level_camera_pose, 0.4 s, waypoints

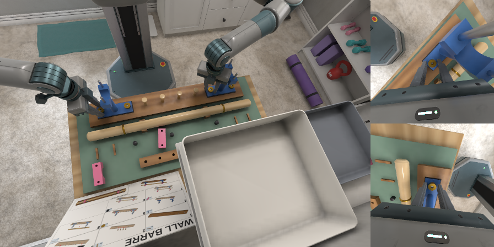R -288 706 274, 16 99 4, -25 0 97, 36. L 204 706 406, 17 98 5, 91 -14 -38, 35. Base. Camera 772, 11 95 30, 99 -11 0
R428677319516599504475500597036 L551676351517598505591486462035 B500500500

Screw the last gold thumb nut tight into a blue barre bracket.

R428677318517598504405515528036 L551676351517599504575485564035
